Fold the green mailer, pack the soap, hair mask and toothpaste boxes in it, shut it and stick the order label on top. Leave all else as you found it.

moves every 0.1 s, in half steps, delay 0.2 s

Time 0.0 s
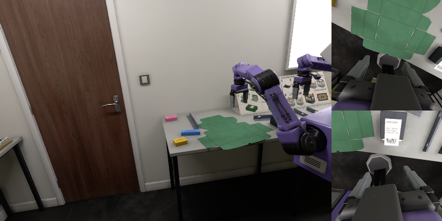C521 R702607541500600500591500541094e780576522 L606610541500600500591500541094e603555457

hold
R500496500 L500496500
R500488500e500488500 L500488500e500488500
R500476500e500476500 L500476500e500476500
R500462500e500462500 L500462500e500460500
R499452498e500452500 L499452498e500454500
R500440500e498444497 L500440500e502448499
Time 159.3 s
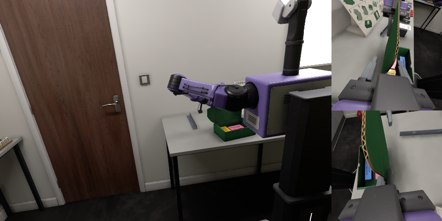C521 R623631584432571481473500596007e718598534 L587624575582553522526500403054e510556495

L393492473496500515500
L374492467495500521500
L373492477494500523500
L379494500492500524500
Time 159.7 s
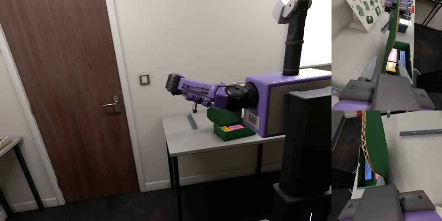C521 R623631584432571481474500596007e719598534 L572623571578559521526500403054e506554487

L396496536493500522500
L425498575494500516500
L457500582
L483502560
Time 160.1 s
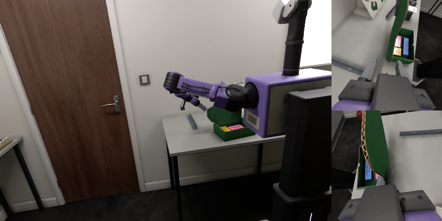C521 R623631583432571482474500597007e719598534 L553622575570569519526500403054e507551488

L495502528499500503500
L498500508
hold
hold
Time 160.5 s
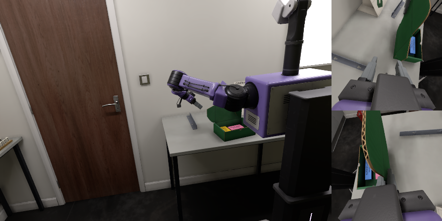C521 R623631584432571481474500596007e718598534 L550622582568571518526500403054e510552495

hold
hold
L517518500500502500500
L532536500500504500500
L543552495
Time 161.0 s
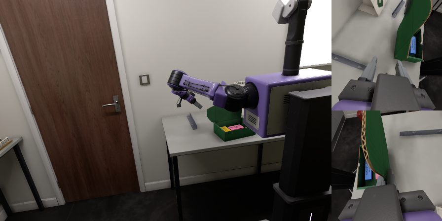C521 R623631584432571481474500596007e718598534 L551622583568571518526500403054e511552495

L539550490502504499500
L530534480
L520516472
L513502465
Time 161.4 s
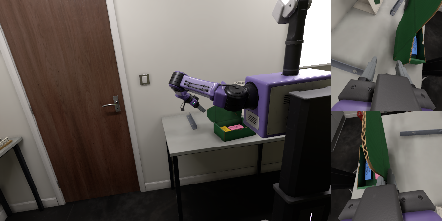C521 R623631584432571481474500596007e718598534 L558631581569571517523500403054e512554497

L515500461
L521500459
L533500459
L543498464
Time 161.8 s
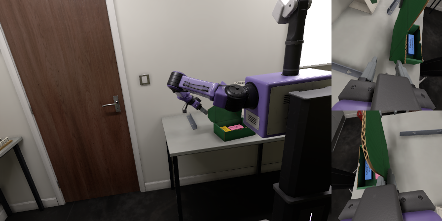C521 R623631584432571481473500596007e718598534 L560631575569571517524501403054e509553493

L553498471
L561498483
L567498491
L564498505
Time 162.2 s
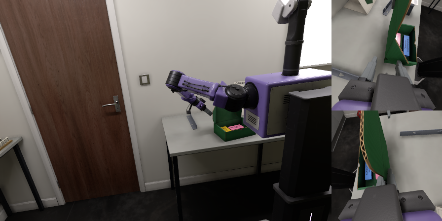C521 R623631584432571481473500596007e719598534 L568631569569571517523501403054e508551491

L558498514
L547500526
L538500532
L525500526
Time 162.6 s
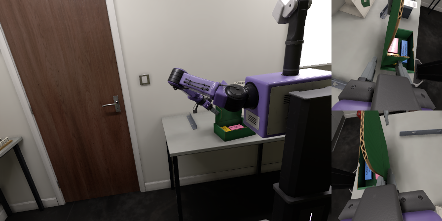C521 R623631584432571481474500596007e719598534 L579631571569571516523500403054e512549496

hold
hold
hold
L500500500500500500460
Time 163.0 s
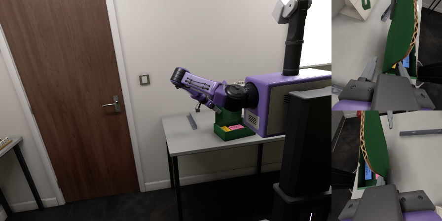C521 R623631584432571481474500597007e719598534 L582631574569571516523500403054e515549499

L500500500500500500460
L500500500500500500460
L500500500500498500475
hold
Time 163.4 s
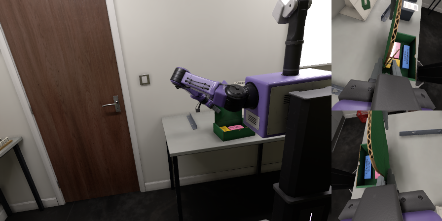C521 R623631584432571482474500596007e719598534 L582631574569571516523500403015e515550499

hold
hold
hold
R501500497500504500519
R507500493500506500540
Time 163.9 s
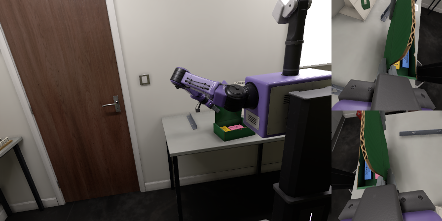C521 R623631584432571482474500597007e719598534 L582631574569571516523500403007e515549499

R528500488500506500534
R555500489500504500508
R579500502 L501500502
R587496518499500498500e540490480
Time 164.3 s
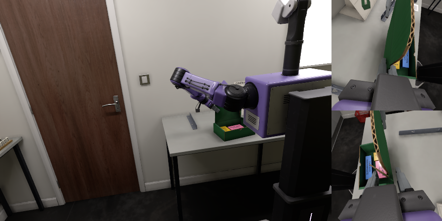C521 R627631582431571484477500597054e724598531 L582631574569571516523500403007e515549499

R566470545503498486500e504474509
R534440564505498472500
R494414574509500463500 L498500501500500500500
R470406571510500457500
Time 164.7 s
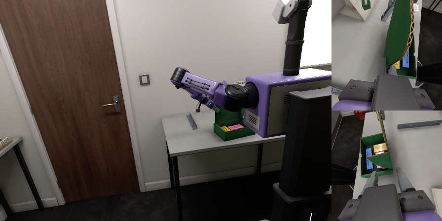C521 R639627588436575485477500597054e726593532 L582631574569571516523500403007e515550499

R442408554511500456500e390414562
R418416536511500456500
R395432513513500458500
R383448495513500458500
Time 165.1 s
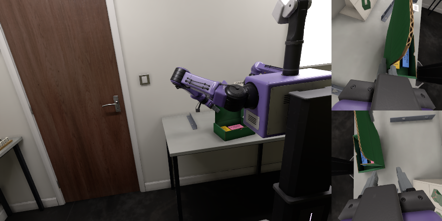C521 R633613598454588489476500597054e715582540 L582631575569571516523500403007e515550500

R382464478513500458500e355434506
R382476468513502458497e346448490
R385488462511502459500
R395496455510500462500
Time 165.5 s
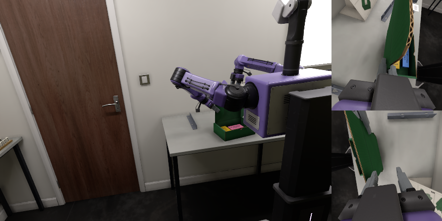C521 R611604596482598495476500597051e683566545 L582631574569571516523500403007e515549500

R433500447508500473500
R475502437
R509512438e555506521
R519522442e558512521
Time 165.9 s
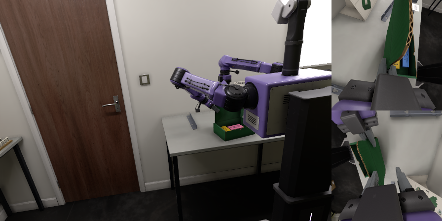C521 R597603589499600500477500597051e665561540 L582631574569571517523500403007e515549500

R517536450e552522516
R510550454497500499503e539528512
R507560464
R505562472
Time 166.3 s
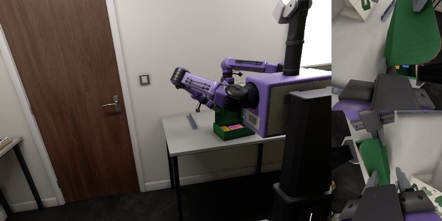C521 R600607579500600501477499597051e674562543 L582631574569571517522501403007e514550499

R503560483
R502554492
R501538497
R500522500
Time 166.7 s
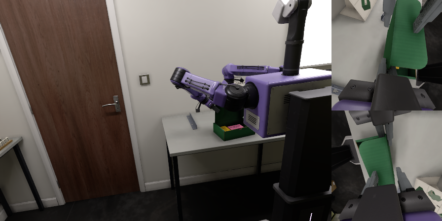C521 R601618574500600500477500597053e679568544 L582631574569571517523501403007e515549499

hold
hold
R500506500
hold
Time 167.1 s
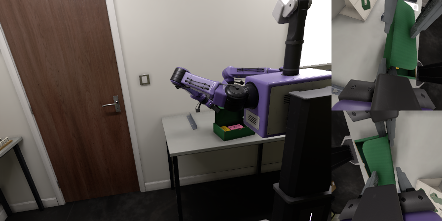C521 R601620574500600500477500597053e679569544 L582631574569571516523501403007e515549500

hold
hold
L499500498500496500519
L496500493500494500540
L478500478499494498534
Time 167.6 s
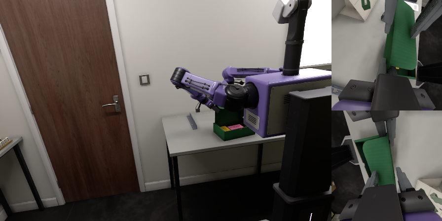C521 R601620574500600500477500597053e679569544 L582631574569571516523501403007e515549499

L459500467497496499508
L430500465
L421504469499500503503
L444518468497500514500
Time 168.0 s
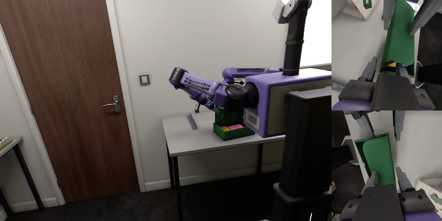C521 R601620574500600500477500597053e679569544 L577631570568571518526500403054e510549493

L484536462492502527517
L516552453489502537500
L529558449489500541517
L529562447491500540500
